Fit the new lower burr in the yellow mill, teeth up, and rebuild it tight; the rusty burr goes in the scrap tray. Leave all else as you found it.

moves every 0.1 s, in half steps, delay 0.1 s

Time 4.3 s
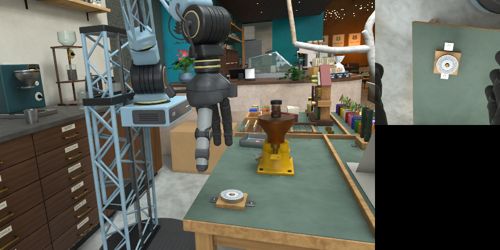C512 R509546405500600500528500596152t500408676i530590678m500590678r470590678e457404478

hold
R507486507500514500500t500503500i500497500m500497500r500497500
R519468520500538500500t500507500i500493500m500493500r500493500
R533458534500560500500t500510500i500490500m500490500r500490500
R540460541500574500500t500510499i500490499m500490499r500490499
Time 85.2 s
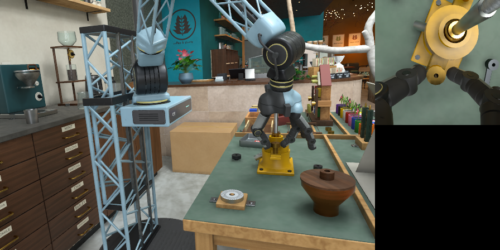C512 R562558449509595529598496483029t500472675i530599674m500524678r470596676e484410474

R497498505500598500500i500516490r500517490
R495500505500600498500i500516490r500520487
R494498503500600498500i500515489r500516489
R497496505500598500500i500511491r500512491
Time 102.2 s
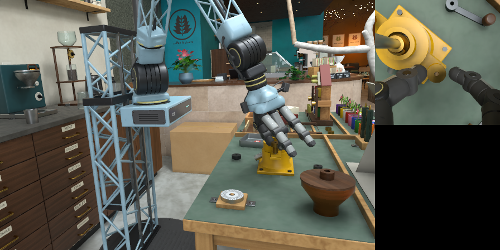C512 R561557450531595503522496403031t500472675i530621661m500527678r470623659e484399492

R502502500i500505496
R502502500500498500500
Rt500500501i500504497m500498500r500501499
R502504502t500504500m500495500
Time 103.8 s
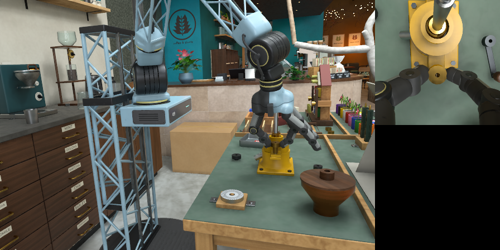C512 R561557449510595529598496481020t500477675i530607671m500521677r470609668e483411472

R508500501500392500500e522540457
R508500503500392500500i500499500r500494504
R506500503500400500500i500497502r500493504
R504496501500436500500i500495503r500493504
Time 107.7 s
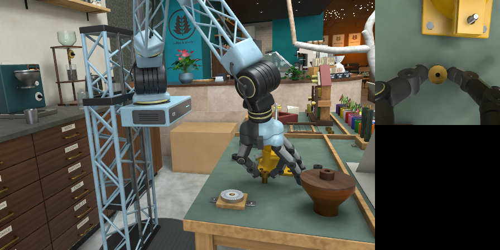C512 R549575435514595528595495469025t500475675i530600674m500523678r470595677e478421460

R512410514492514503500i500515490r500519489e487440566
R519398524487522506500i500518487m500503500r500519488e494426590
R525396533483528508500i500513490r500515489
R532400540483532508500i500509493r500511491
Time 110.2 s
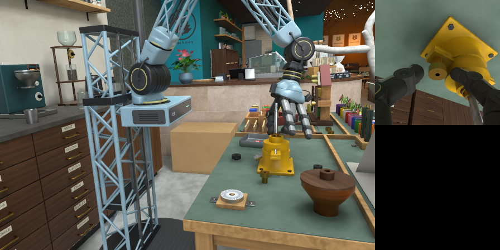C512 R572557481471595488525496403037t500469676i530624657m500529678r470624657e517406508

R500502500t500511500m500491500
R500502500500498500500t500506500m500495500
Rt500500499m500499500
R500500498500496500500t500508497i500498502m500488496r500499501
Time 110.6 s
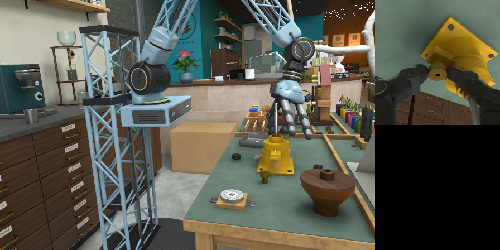C512 R572557481471595488525496403025t500475677i530624657m500523679r470624657e518406508

R500500498500494500500t500518492i500494505m500473488r500496504
R500500500500490500500t500528488i500493506m500462480r500492507
R500500502500480500500i500492506r500491507
R500498502500468500500i500492506r500492506
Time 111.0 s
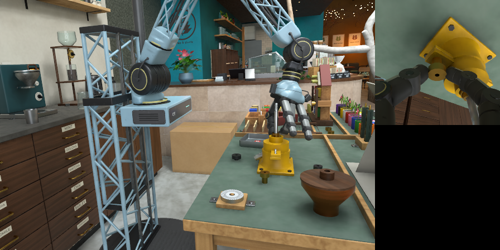C512 R572558481472595486531496405021t500477675i530619662m500521677r470619662e517405508

R498498502500444500500i500492506r500492506
R498498502500418498500i500492505m500463481r500492505
R496498503500404498500i500492505r500492505e463476513
R496498503500402500500i500492505
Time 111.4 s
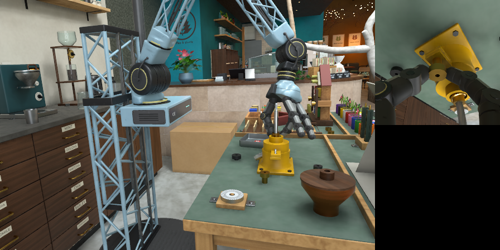C512 R572558482481595475571496430020t500477675i530609669m500521677r470609670e512401511

R496498501500402500500i500492505r500493504
R496498501500402500500i500493504
R496498501500402500500
R496498501500404500500r500496502e448484491
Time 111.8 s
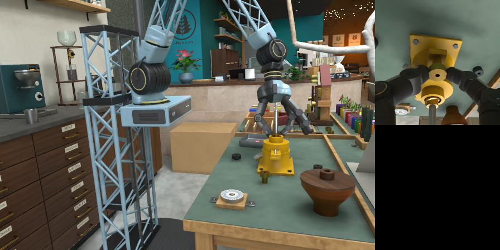C512 R572558482503595469600496496020t500477675i530600674m500521677r470601674e503397513

R496498499500416500500
R496498499500428500500i500498501
R498498498500434500500r500498501
R498498498502452500500
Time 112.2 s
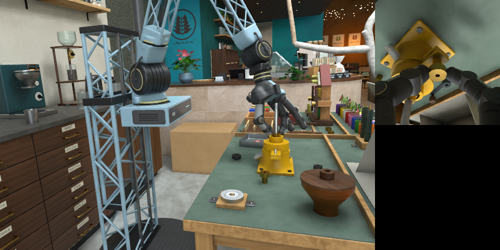C512 R571558482520595476584496554020t500477675i530598675m500521677r470599675e494395509

hold
R500498502500496500500
hold
hold
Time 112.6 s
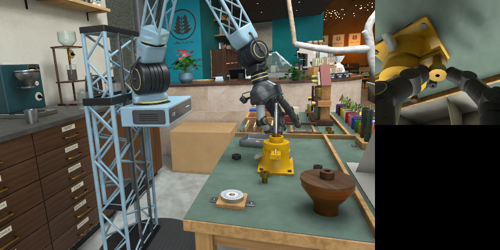C512 R571558482523595479575496566020t500477675i530598675m500521677r470598676e492395507

Rt500524489i500499500m500465482r500499500
R500496502500504500500t500512496m500482494
R502496502500508500500t500499500i500501500m500499500r500501500
R502498502500522500500i500501500m500501500r500501500
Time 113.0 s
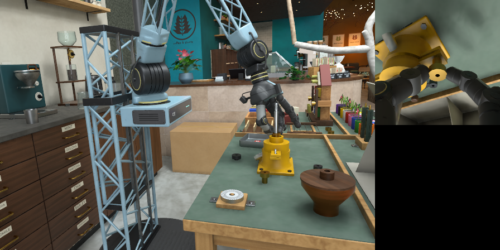C512 R571557482523595479576496564022t500476676i530597676m500521678r470597676e493395508

R502500502500540500500
R502502502500562500500t500500499e533504520
R505500503500576500500t500500499m500501499
R506500501500588500500t500497499m500504499
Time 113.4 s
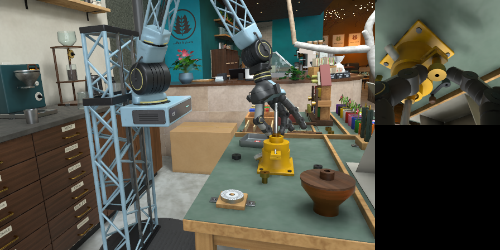C512 R572557482515595473593495536025t500474676i530598676m500523678r470598676e497395511

R504500501500596500500m500504500
R504500499498600502500m500502501
R504500497498600502500t500499500e549524491
R504502497500600500500i500513492m500501500r500513492
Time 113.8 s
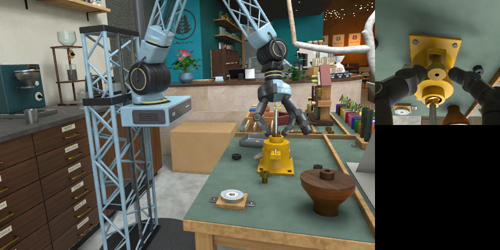C512 R572557482494595469594495467031t500471675i530598676m500526678r470598676e506398513

R503502495500600500500t500499501i500520487m500501500r500520487
R504500497500600500500i500520487r500520487
R504500497500598502500i500515489r500515489e529524480
R501500496500572500500i500508493r500509493
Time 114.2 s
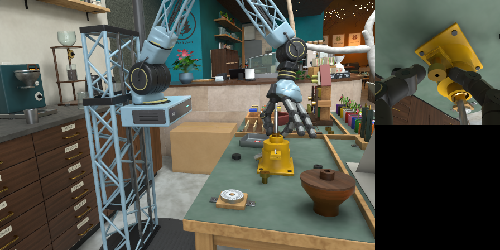C512 R573557482473595484538495408033t500470676i530620661m500527678r470619662e517405509

R500500498500534500500i500504496
Ri500504496r500503497
R500500500i500503497
Rr500501499
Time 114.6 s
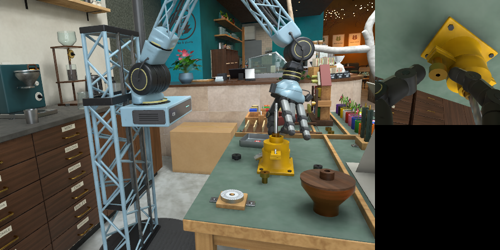C512 R573557481471595488524495403033t500470676i530620661m500527678r470622659e518406508

Rr500504496
Rt500502500i500506494m500499500r500503497
R500500500500498500500t500505500m500496500
Rt500505500
R500500500500496500500t500505500m500496500
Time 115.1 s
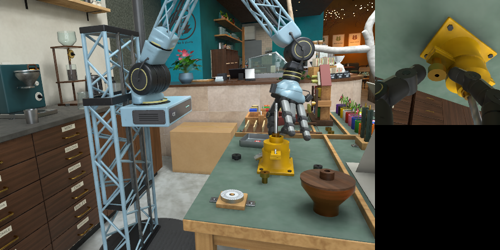C512 R573558481471595488525495403029t500473676i530619662m500525678r470621660e518406508

R500500500500494500500t500505500m500496500
R498500500500492500500t500500499i500506495m500496501
R498500500500482500500t500502499m500499500
R498500502500446500500t500509497i500503497m500488496r500502498
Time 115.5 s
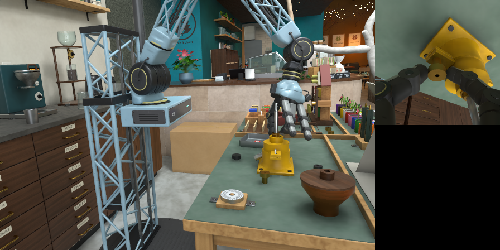C512 R573558481472595486530495405024t500474676i530621660m500522679r470620661e517405509

R497498505500410500500t500516494i500497503m500478490r500498501
R497498505500396500500t500521492i500492507m500473487r500495504e463474513
R496498503500394500500i500492506r500494505
R496498501500394500500i500492506m500472488r500495503
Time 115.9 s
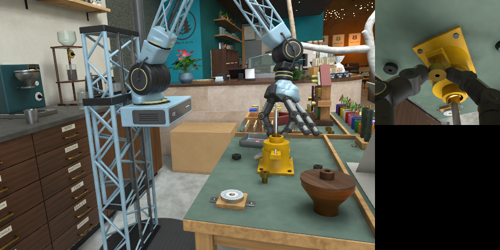C512 R572558482483595474575496434021t500476675i530620661m500521678r470615665e513402511

R496498503500396500500i500492506m500473488r500496502
R494498501500400500500i500492505r500497502
R496498499500404498500i500492505r500492505e446482491
R496498499500416498500
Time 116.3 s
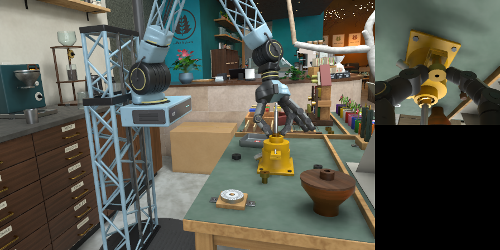C512 R572558482508595470599496514021t500476675i530608670m500520677r470609669e500396512

R496498499500428500500i500494503r500495503
R498498498500436500500i500494503r500497501
R498498498502454500500
R500498500502478500500i500495502r500498501
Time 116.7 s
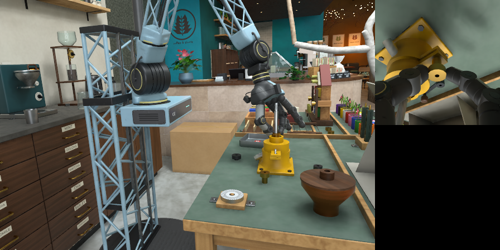C512 R572558482521595477581496558021t500476675i530602673m500520677r470602673e494395509

Rt500519493i500495502r500496502
hold
Rt500518493i500497501m500474488
R500496500500502500500t500509497i500499500m500487495r500501500
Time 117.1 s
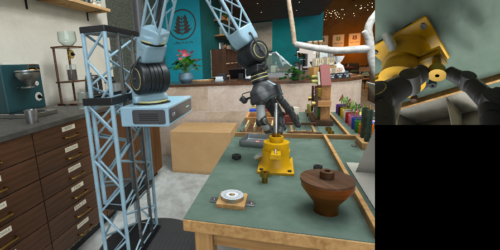C512 R571558482524595480575496566021t500476675i530596675m500520677r470598675e492395507

R500496502500504500500t500499500i500502499m500499500r500502499
R500496502500516500500m500501500r500502499
R502498502500534500500t500499500
R502502502500552500500
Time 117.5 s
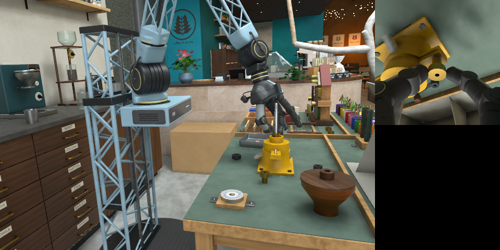C512 R571557482522595478580495560024t500474676i530597675m500522678r470600675e493395508

R505502503500570500500t500499500m500501500e537506521
R504500501500584500500t500497500m500504500
R504500501498592500500t500497499
R504500499498598502500
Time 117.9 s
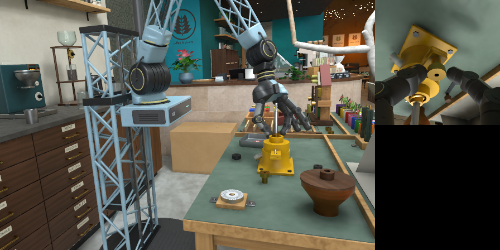C512 R572557482508595470599495510029t500472676i530597675m500524678r470600674e500396513

R506500499500600502500t500499500i500513493m500502500r500512493e550524493
R506502497500600500500i500516490r500516490
R504502497500600500500i500516490r500516490
R504500499500600500500i500513491r500512491e538524483
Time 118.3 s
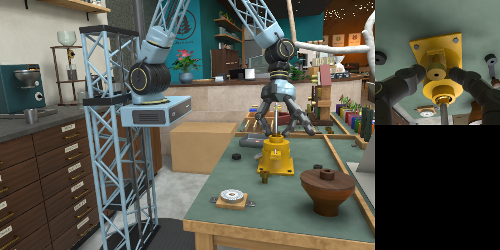C512 R573557482483595474574495433033t500471676i530611667m500527678r470614666e512402512

R501500496500600502500i500509494r500510492
R501500494500586502500i500508494r500507494
R502500498500548500500i500506495
R500498500500516500500
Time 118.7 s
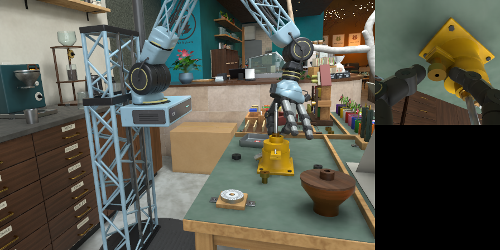C512 R573557481471595488525495403033t500471676i530622659m500527678r470623659e518405509

R498500500r500502498
hold
Rr500503497
Rr500502498
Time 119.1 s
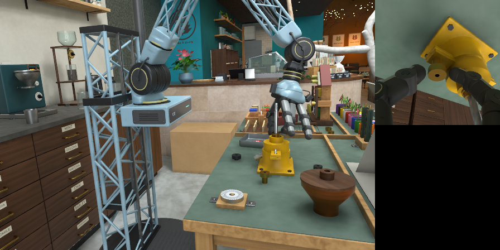C512 R573557481471595488524496403033t500471676i530624657m500527678r470622659e518406509

R500500500500498500500t500504500m500496500
Rm500495500
R500500500500496500500t500505500r500503497
R500500500500496500500t500504500m500495500
R500500500500494500500t500499500m500495500
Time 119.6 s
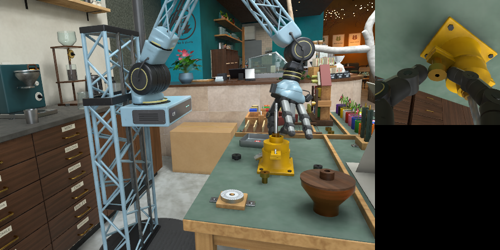C512 R573558481471595488526496404025t500474676i530624657m500523678r470621660e518406509

R500500500500488500500t500504499i500499501m500493498r500503497
R498500502500460500500t500512496i500494505m500483493r500499500
R497500505500424500500t500519493i500493506m500474488r500496503
R497498505500400498500t500519493i500492506m500474488r500493505e463476513
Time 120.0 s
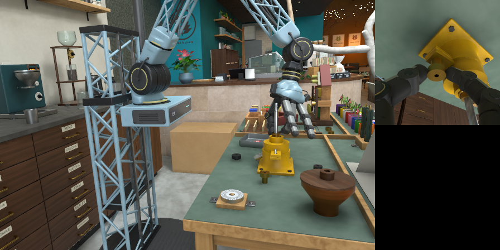C512 R573558481473595484539496408023t500475676i530623658m500521678r470620661e517405510

R497498505500394500500t500519493i500492506m500473488r500495504
R494498503500394500500i500492506r500497502
R494498503500394500500i500492505r500499500
R494498501500396498500i500492505r500499501
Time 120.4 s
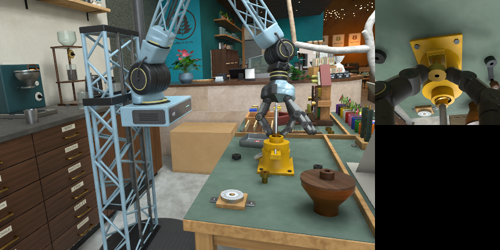C512 R572558482491595470592496460021t500476675i530613666m500520677r470610669e509400513

R496498501500400500500i500492505r500496502e447482493
R496498501500412500500i500492505r500494503
R496498499502426500500i500492505r500496502
R498498498502436500500i500493504r500495503
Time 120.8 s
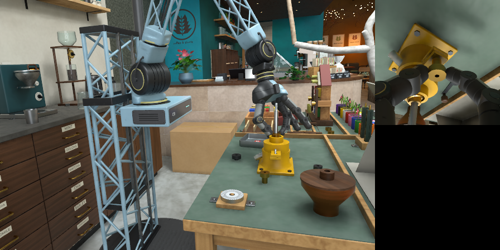C512 R572558482514595472595496532021t500476675i530604672m500520677r470605672e499396512

R498498498500444500500r500494503
R498498500500466498500
R500498500
Ri500499500r500497501
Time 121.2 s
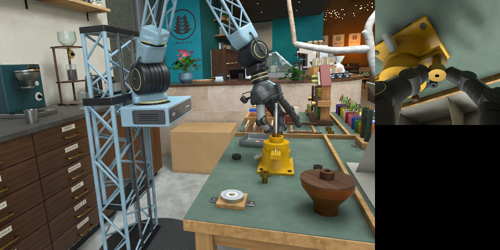C512 R571558482524595479575495566021t500476675i530597676m500520677r470598675e492395508

hold
Rt500513495m500480492
R500496500500502500500t500504499i500501500m500494498r500501500
R500496500500508500500t500499500m500501500r500502499
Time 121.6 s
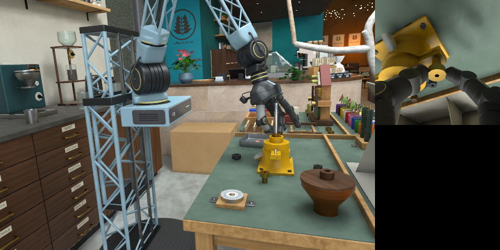C512 R571557482524595479576495565022t500476675i530596676m500521678r470596676e492395508

R502498502500524500500
R502502502500542500500t500499500
R502502502500562502500t500499500m500501500e535506517
R502502502500576502500t500497500m500503500
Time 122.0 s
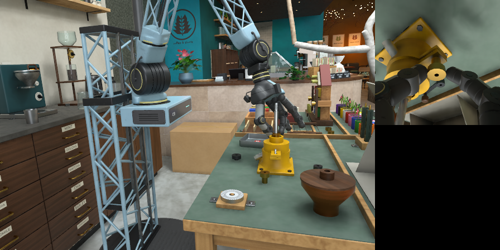C512 R572557482517595474591495541026t500473676i530597676m500522678r470597675e497395512

R504500501500588500500t500496500m500504500
R506502501498596500500
R506500499498598500500t500499500i500513492m500503500r500513493e550522497
R506500499500598502500i500520487r500517490
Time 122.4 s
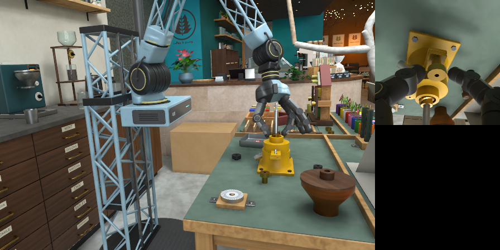C512 R572557482499595469598495483032t500470676i530597676m500526678r470598675e504397514

R504500497500600500500i500520487r500516490
R504502497500600500500i500515489r500515489
R504500497500598500500i500509493r500511491
R501500494500598500500i500506495r500508493e529524478
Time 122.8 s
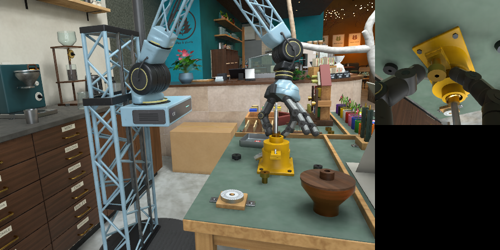C512 R573557481476595480553495415034t500470676i530621660m500527678r470620661e516403511

R501500496500570500500
R500500498500530502500r500502498
Ri500501499
Rr500501500
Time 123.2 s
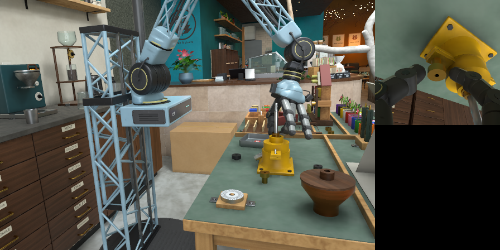C512 R573557481471595488524495403034t500470676i530624658m500527678r470624657e518406509

Rt500501500
Rt500504500m500496500
R500500500500498498500t500505500
R500500500500496498500t500505500m500496500
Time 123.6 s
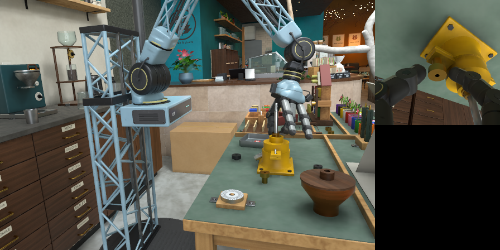C512 R573557481471595488525495403028t500473676i530624657m500525678r470625657e518405509

R500500500500496500500t500505500m500496500
R500500500500494502500t500500499m500496500
R500500500500488500500t500502500m500499500
R498500500500460500500t500509497i500496503m500488496r500498502
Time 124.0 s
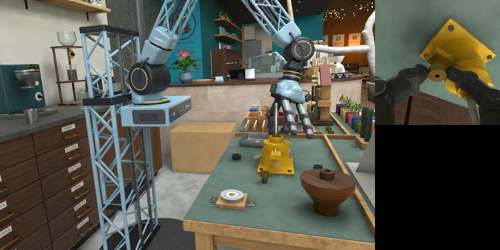C512 R573558481472595486530495405025t500474676i530624657m500523678r470625657e518405509

R496500503500422500500t500517494i500493506m500478491r500494505
R497500505500400500500t500521492i500492506m500473488r500491508
R497498505500394500500i500492506r500492507e457474512
R496498503500394500500i500492506m500473488r500492506
